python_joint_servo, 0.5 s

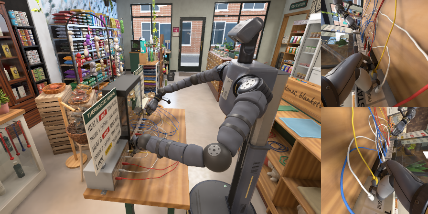R joints 52 52 -69 80 107 -34 -103, 625 -255 925, 62 1 -79, -4 100 -1, 4, tips 19 34 106, 18 60 108, 6 45 63, -10 43 55, -22 42 51. L joints 48 48 -63 83 96 -35 -95, 625 210 927, 63 -4 -78, 5 100 -1, 3, tips 18 -33 106, 19 -59 107, 7 -45 63, -10 -43 55, -22 -42 51. Torso joints 799. Base. Camera 388 901 1526, 10 -91 -41, -99 -11 0
right.servo_j([0.901, 0.915, -1.205, 1.398, 1.864, -0.602, -1.800])
right.gripper.move(0.004)
right.move_thumb(0.019, 0.034, 0.106)
right.move_index(0.018, 0.060, 0.108)
right.move_middle(0.006, 0.045, 0.063)
right.move_ring(-0.010, 0.043, 0.055)
right.move_little(-0.022, 0.042, 0.051)
left.servo_j([0.830, 0.839, -1.100, 1.444, 1.681, -0.614, -1.661])
left.gripper.move(0.003)
left.move_thumb(0.018, -0.033, 0.106)
left.move_index(0.019, -0.059, 0.107)
left.move_middle(0.007, -0.045, 0.063)
left.move_ring(-0.010, -0.043, 0.055)
left.move_little(-0.022, -0.042, 0.051)
torso.move(0.799)
base.move(0.000, 0.000, 0.000)

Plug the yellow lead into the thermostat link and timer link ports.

right.servo_j([0.887, 0.881, -1.177, 1.341, 1.889, -0.596, -1.863])
right.gripper.move(0.000)
right.move_thumb(0.021, 0.054, 0.094)
right.move_index(0.023, 0.041, 0.095)
right.move_little(-0.021, 0.041, 0.051)
left.servo_j([0.832, 0.803, -1.083, 1.383, 1.705, -0.621, -1.725])
left.gripper.move(0.000)
left.move_thumb(0.020, -0.055, 0.094)
left.move_index(0.022, -0.040, 0.094)
left.move_ring(-0.011, -0.043, 0.055)
